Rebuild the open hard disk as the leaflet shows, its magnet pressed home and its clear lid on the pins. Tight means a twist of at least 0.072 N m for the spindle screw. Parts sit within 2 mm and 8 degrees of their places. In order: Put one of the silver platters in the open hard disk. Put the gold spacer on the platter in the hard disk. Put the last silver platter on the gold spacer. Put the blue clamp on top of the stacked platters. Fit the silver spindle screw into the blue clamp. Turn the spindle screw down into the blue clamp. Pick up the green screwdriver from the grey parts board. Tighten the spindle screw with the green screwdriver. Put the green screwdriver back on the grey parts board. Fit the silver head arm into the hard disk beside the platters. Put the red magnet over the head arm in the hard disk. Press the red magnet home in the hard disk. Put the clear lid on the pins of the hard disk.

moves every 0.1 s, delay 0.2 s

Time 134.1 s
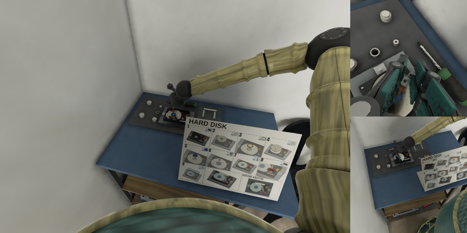C546 R503653419473581553589499546016e617545348 E492546

R516510484499497499500
R506508493
R501503497
hold
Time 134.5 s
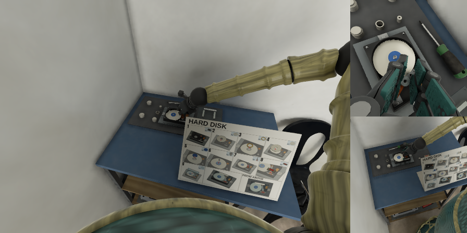C546 R513656409471581551586499552016e626547342 E492546

hold
hold
R499502501
R499505501
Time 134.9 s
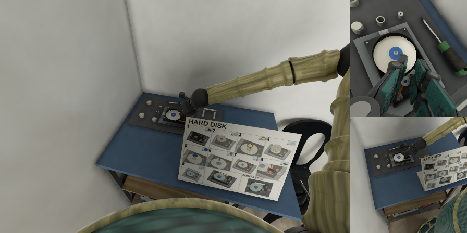C546 R513656409471581550586499552016e626547342 E492546

R499506501501500499500
R499505500
R499505500
R500505499
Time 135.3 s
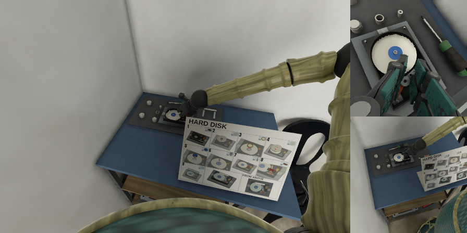C546 R513658409471581551586498552016e625548343 E492546

R500506499
R500500500
hold
hold
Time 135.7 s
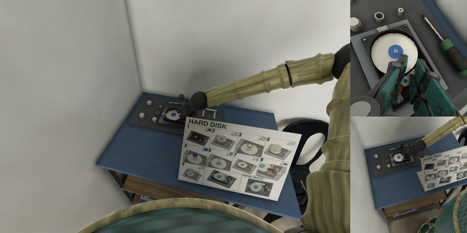C546 R513660409471581551586498552016e625550344 E492546

hold
hold
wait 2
R500498500500500500500
R500497500499500499500
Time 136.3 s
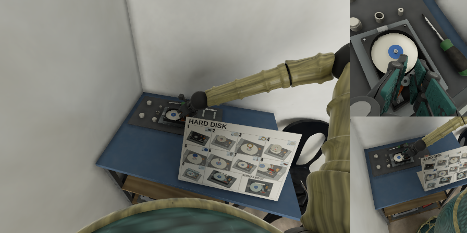C546 R513660409471581551586498552016e625549344 E492546

R499497500
hold
R499501500
R500504500
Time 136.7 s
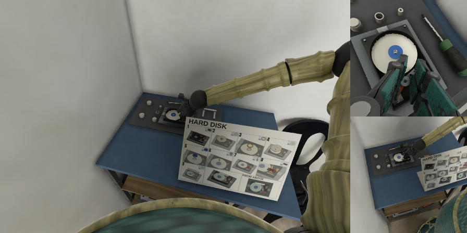C546 R513659409472582550586498552016e624548344 E492546

R500506500
R500506500
R500500500
hold
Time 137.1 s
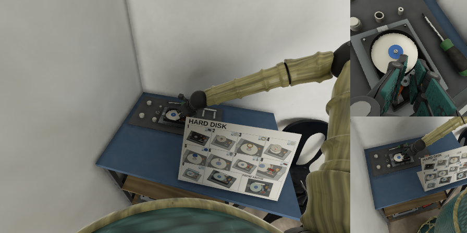C546 R513660409472582550586498552016e624548344 E492546

hold
hold
hold
hold
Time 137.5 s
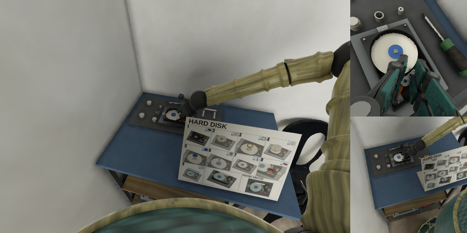C546 R513660409472582550586498552016e624548344 E492546

R500501499
R500503499501500501500
R500505500502500501500
R500505500502500501500
R500504499502500501500
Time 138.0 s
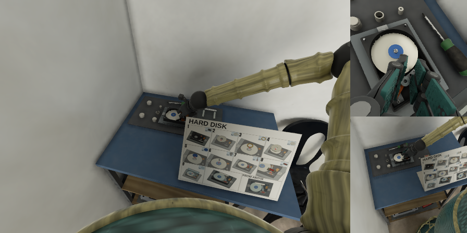C546 R513661409471581551586498552016e625550344 E492546

hold
hold
hold
hold
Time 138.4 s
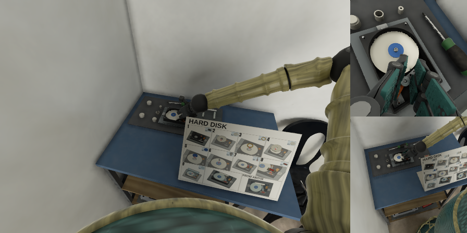C546 R513662409470580552586498552016e626552344 E492546

R500500500500500500510
R500500500500500500507
hold
hold
R499498500
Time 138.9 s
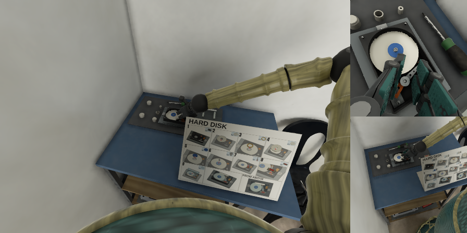C546 R513662409470580553586498552023e626552344 E492546

R499495500
R499491500500500500521
R500486499
R500487499
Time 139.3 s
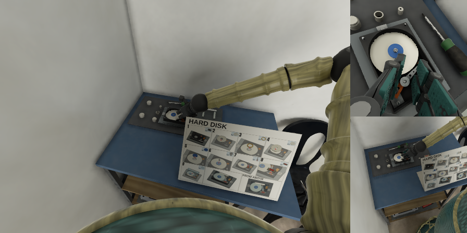C546 R513661409470580553586498552023e626551343 E492546

R500493500
hold
hold
hold
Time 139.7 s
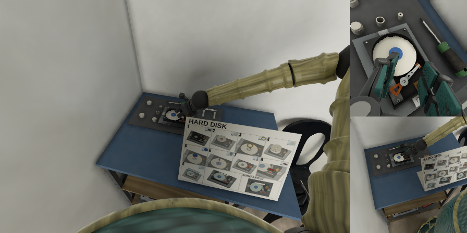C546 R513657409470580553586498552044e626549343 E492546

hold
hold
R511499494499494500500
R524499488499488500500
R535497482499483500500
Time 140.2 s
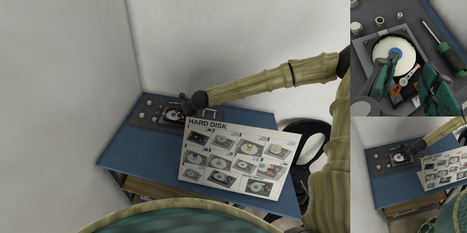C546 R513657409470580552585498553044e628548341 E492546

R540498479498480499500
R534498483499483499500
R521498489499489499500
R513500493499493499500
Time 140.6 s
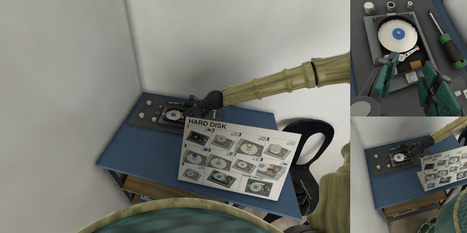C546 R528656401459581541569499572044e637538329 E492546

R511500495499494499500
R511501494499494499500
R511500494499495500500
R511500494499495499500e484474499
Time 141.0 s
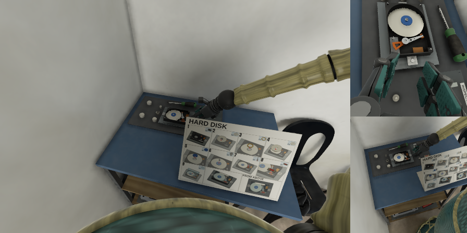C546 R534656398454582536561499579044e634528327 E492546

R511499495500494499500e490481497
R510500495500494499500e510502492
R511500495500495499500e535527484
R517500491499493500500e551543475
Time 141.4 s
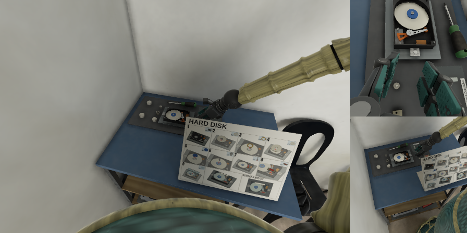C546 R539656395452582532554499584044e632521325 E492546

R524500488499489500500e552544469
R527500486499486499500e543537469
R525501487500486499500e534531472
R521502489500488499500
